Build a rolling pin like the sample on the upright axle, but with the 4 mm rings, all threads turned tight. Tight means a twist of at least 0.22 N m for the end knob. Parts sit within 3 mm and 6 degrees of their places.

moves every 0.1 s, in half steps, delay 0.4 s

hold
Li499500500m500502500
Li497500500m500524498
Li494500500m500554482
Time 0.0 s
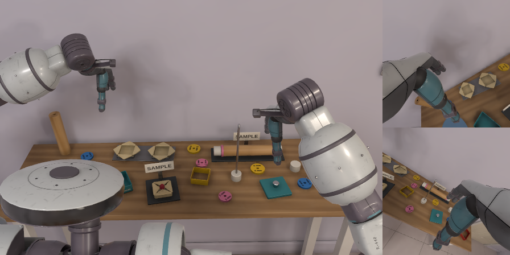C536 R557672458500600499505501600119t521486652i530630654m506630655e602692360 L422668528500600499495499400119t521514652i530370654m506370654e317652469

Li493500499m502566454
Lm503547449
Lm502520464
hold
Lm500502492
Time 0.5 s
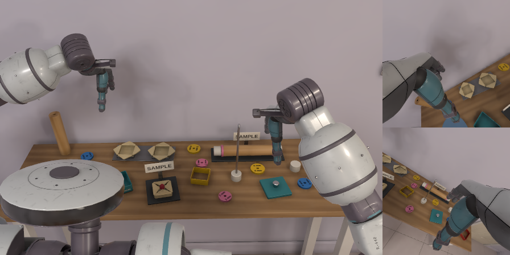C536 R557672458500600499505501600119t521486652i530630654m506630655e602692360 L422668528500600499495499400102t521514652i525371653m506412644e317652469

Lm500501494
Ri499500500m500498500
Ri497500500m500476498 Lm500500498
Ri494500500m501446482
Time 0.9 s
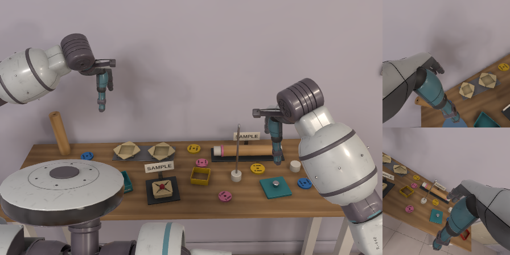C536 R557672458500600499505501600119t521486652i530630654m506630655e602692360 L422668528500600499495499400084t522514652i522374654m508445598e317652469

Ri493500499m502434454
Rm502453449
Rm502480464
hold
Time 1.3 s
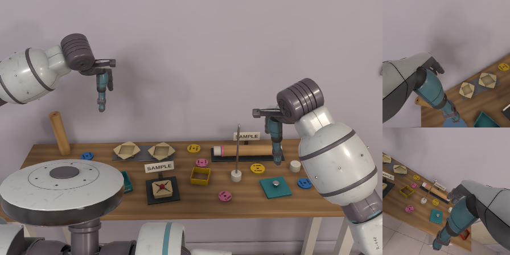C536 R557672458500600499505501600115t521486652i528629654m506614654e602692360 L422668528500600499495499400083t522514652i522374654m508446593e316652469

Rm500498492
Ri499499500m500499494 Li500501500
R508510504501502502500t500503501i499496500 L492510503500498497500t500497501i500504501
R519524513501504502500t500507501i500493500m500500498 L482526506501494494500t500493501i500506500
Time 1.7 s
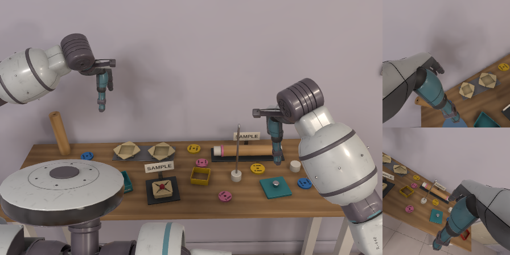C536 R557672458500600499505501600084t521486652i522626654m508555600e602692360 L422668528500600499495499400083t522514652i522374654m508446593e316652469

R536546526501508504500t500510501i500493499 L464550512501488492500t500490501i499506499
R553566538501510509500t500511501i500493499 L447572516503484488500t499489501i499507499
R565580544503512510500t500510500i500493499 L435588520504482485500t500490500i500508499e429562470
R569584546504514509500t500510500i500492500 L433594520504480482500t500490500i500509500e427566464
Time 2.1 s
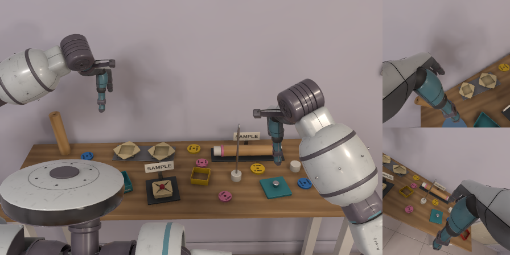C536 R558673458500600500506500600079t521488652i521619656m508554593e602693360 L421669529501600500496500400079t522512652i522381656m508446593e316653469

R569584546504514509500t500511500i500490496 L434592518504480482500t500489500i500510496e429564460
R570586548504514509500t500509498i501490490 L434596518503480483500t500491499i501510490e432564458
R571586550504514509500t500510492i500495494 L433594520503480483500t500490493i500504494
R570588548504514509500t501507493i500499499 L433596520503480483500t501493493i500501499
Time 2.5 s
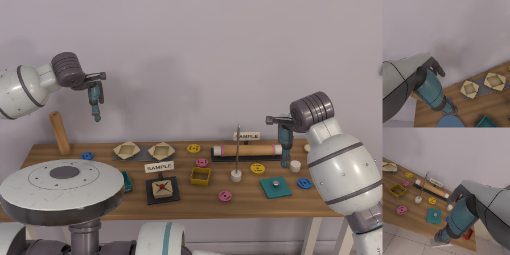C536 R568686466494600500513500599060t522502654i521610655m508554593e602696353 L411683532510600502507502400060t521498654i522390655m508446593e306662466

R570586548507514510500t500509502i501491498m500500498 L434594521504478482500t500492501i501509498m500500498
R570586548506514508500t500497504i501498497m501500500e497498490 L435594520505478484500t500504505i501502497m501500500e448552449
R570588548504514509500t500500495m500500501e502494499 L435596520505480484500t499503501m500500501
R567588548504514509500t501509493i500497501m500500499e502494506 L437596519504480485500t501499491m500500501
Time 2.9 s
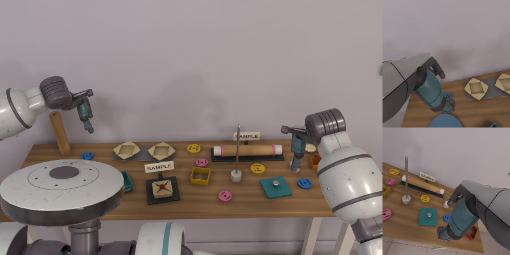C536 R582703476487599503522500598041t522515649i522599647m508554593e601698347 L398702536521598507521502402041t522485650i522400647m508446593e292675457

R563590546504514509500t501519491i501486499m500499496 L443598520503480483500t501488498i501508499m500500499
R556594543505514506500t500499499i500500499m500500501 L451598521504482485500t501479497i502519495m500501496
R540586535504510505500t499491499i499508499m500500502 L469586518503486488500t499502498i499498500m500500501
R521568525502506503500t499489500 L488568514t500508495m500500502
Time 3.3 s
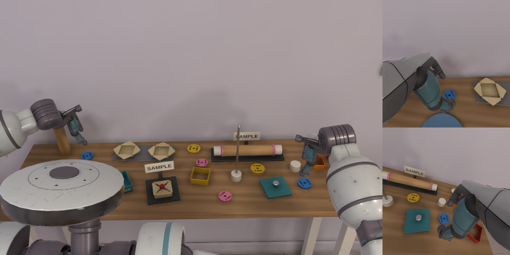C536 R595721485481598506531500595038t523518648i523597645m509554593e600698346 L385721540530594514535502407041t522485651i523403645m509446593e282686447

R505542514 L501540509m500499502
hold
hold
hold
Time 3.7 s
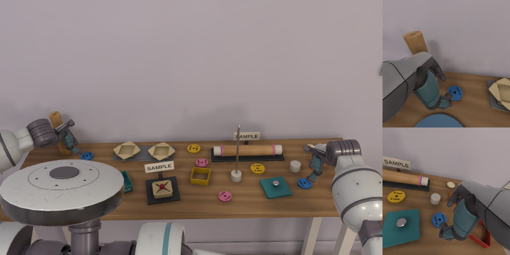C536 R604738493477597510538500593034t522520644i523596645m509554593e601698349 L377739544537591519546500411026t522474646i523410644m508446592e276696440

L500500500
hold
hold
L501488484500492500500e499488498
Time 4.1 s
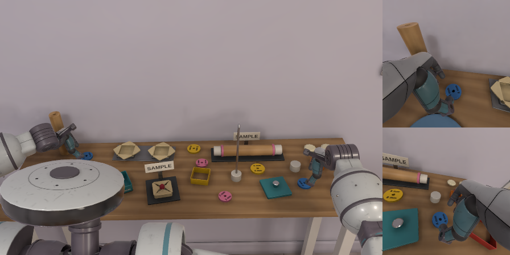C536 R605742494476597510538500592038t522518643i522598645m509554593e601698349 L377743544537591519546500411038t523482643i522402645m509446593e277698440

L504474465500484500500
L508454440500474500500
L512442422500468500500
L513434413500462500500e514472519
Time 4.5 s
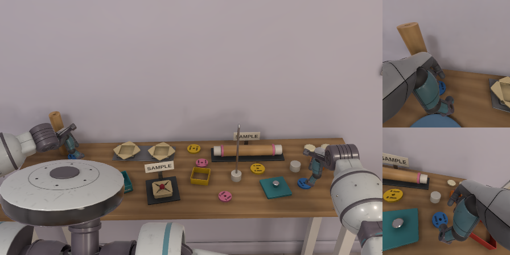C536 R605742494477597510539499592038t522518643i522598645m509554593e601698349 L378743545537591520546500411038t523482643i522402645m509446593e277698440

L514432411498460501500e517462527
L512432412498460501500e526460536
L510436416497464502500e531464539
R500502500 L503452433497470502500e526472533
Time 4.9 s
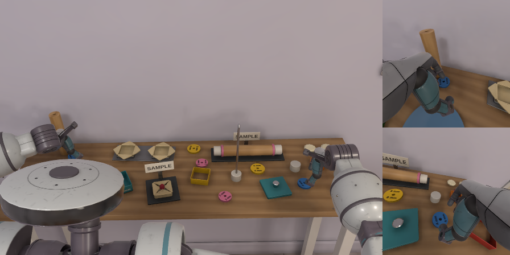C536 R605742494476597510539500592038t522518643i522598645m509554593e601698349 L379733532534590527562500422038t523482643i522402645m509446593e277695440

L496468458497478502500e518476521
L489494488497480502500
L483516515498480501500
L480538544498474501500
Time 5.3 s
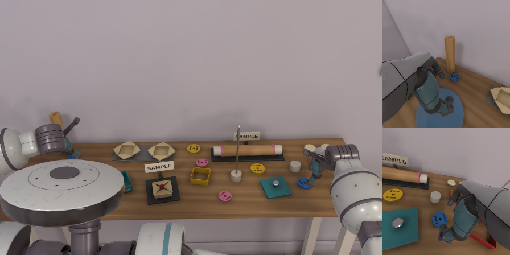C536 R605742494476597510539500592038t522518643i522598645m509554593e601698349 L381720516526590535580500440038t523482643i522402645m509446593e280689446

L477554567498468501500e525500531
L478564578498462501500e535496541
L477566584500460500500e540508545
L479568583500460500500e543528548
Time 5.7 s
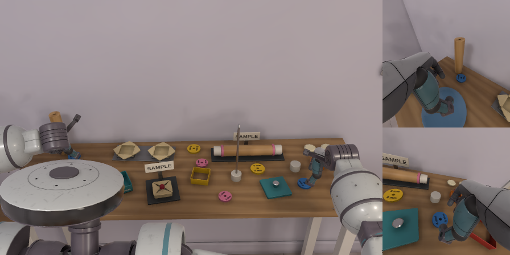C536 R605742494477597510539499592038t522518643i522598645m509554593e601698349 L378720515520591537588500452038t523482643i522402645m509446593e283686449

L479566580501464502500e543530545
L484554566501470502500e537522537
L488538548501478502500
L495518524
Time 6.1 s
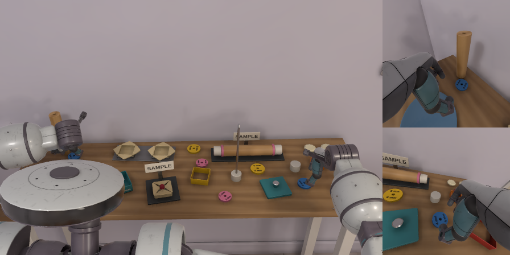C536 R605742494477597510539499592038t522518643i522598645m509554593e601698349 L373732530510591540597500477038t523482643i522402645m509446593e290688457

L498506507502496499500
hold
hold
hold
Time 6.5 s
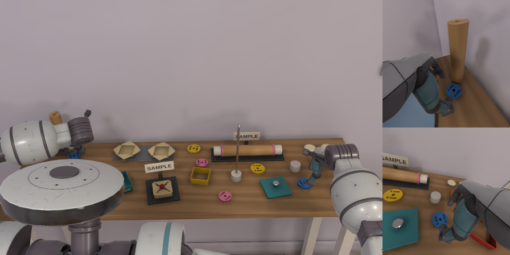C536 R605742494477597510539500592038t522518643i522598645m509554593e601698349 L369742542501591541600501495038t523482643i522402645m509446593e297692464

R497516502 L501514509501500502500
R495530504 L500526517
R492546506 L499540523
R490548507503502500500 L501542524
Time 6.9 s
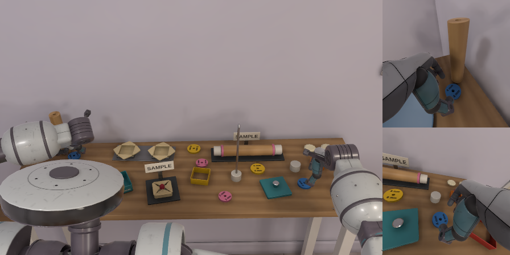C536 R605742494477597510539499592038t522518643i522598645m509554593e601698349 L369743542502591542600500496038t523482643i522402645m509446593e297693465

R491542504 L501540519e506512505
R494530502 L499530513e505508504
R496516501 L499514506e501500502
R497516502
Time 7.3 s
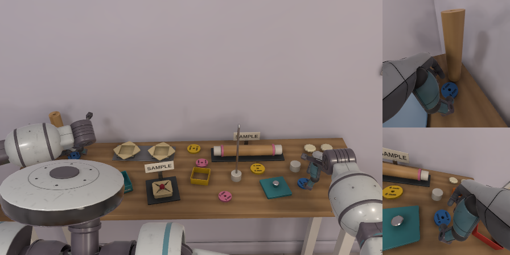C536 R603748495476597510539500592038t522518643i522598645m509554593e601698350 L369748546501591542600501496038t523482643i522402645m509446593e299695466

Rt500497502 Lt499500500
R499514506500500500500 Lt498500500i500499500
Rt501497502
Rt501497502 L501512504
